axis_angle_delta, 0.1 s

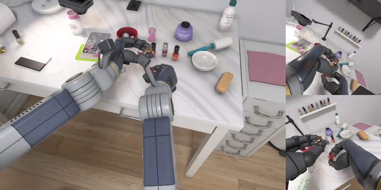R 604 -291 101, 53 59 -61, 75 -67 0, 17, tips 16 30 124, 24 63 126, 6 62 125, -10 43 56, -22 42 51. L 604 -276 194, 57 -74 -35, -81 -59 -7, 15, tips 15 -30 124, 23 -60 125, 6 -60 126, -10 -43 56, -22 -41 51. Camera 168 -367 585, 58 13 -81, 24 -97 1

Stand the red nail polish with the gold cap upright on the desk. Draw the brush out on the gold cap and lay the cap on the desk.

right position: 0.1 -1.8 -0.2; rotation: -0.61 0.26 0.75 2.7; gripper: 0.2; thumb: 0.1 1.1 -0.3; index: -0.1 -0.7 -0.2; middle: 0.0 -0.5 -0.2; ring: 0.0 -0.1 0.0; little: 0.1 0.0 0.0
left position: 0.0 0.0 -0.6; rotation: 0.74 -0.19 -0.64 9.3; gripper: 0.0; thumb: 0.2 -1.2 -0.3; index: -0.1 0.7 -0.2; middle: 0.0 0.4 -0.2; ring: 0.0 0.0 0.0; little: 0.0 0.0 0.0
